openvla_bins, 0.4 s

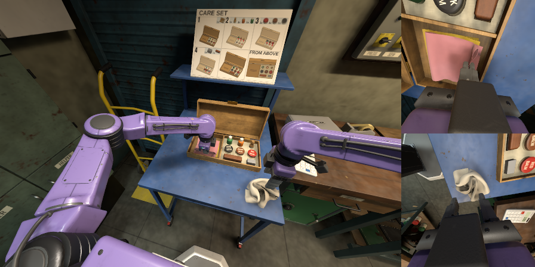R 246 159 477, 0 72 69, 25 -67 70, 50. L 29 93 708, 4 61 79, -26 77 -58, 2. Base. Camera 1412, 0 -72 -69

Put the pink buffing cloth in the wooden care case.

128 128 128 128 128 128 134 128 126 126 128 128 128 90 128 128 128
